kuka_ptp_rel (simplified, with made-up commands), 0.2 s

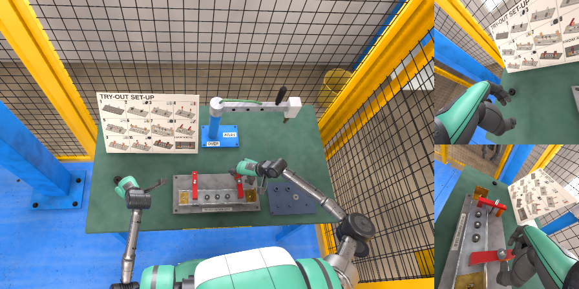R joints 57 48 -72 97 82 -49 -19, 472 -96 105, -5 4 -100, 49 87 1, 22, tips 16 21 106, 17 72 108, 7 44 74, -10 40 65, -21 39 59. L joints 0 23 4 130 1 -99 38, 409 331 169, 0 0 -100, -82 -58 -1, 33, tips 15 -23 125, 23 -71 125, 6 -71 126, -10 -40 66, -21 -39 59. Torso joints 381. Base. Camera 35 126 1336, 44 -10 -89, -5 -100 8

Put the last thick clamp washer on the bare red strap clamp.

R: PTP_REL {A1 -1.34, A2 6.03, A3 1.88, A4 2.82, A5 4.25, A6 -1.14, A7 -5.50}
R: GRIP(22.0)
R: SET_ring({ring_x 0.0, ring_y -0.1, ring_z 1.4})
L: PTP_REL {A1 0.06, A2 -0.01, A3 -0.14, A4 0.05, A5 -0.11, A6 -0.10, A7 0.06}
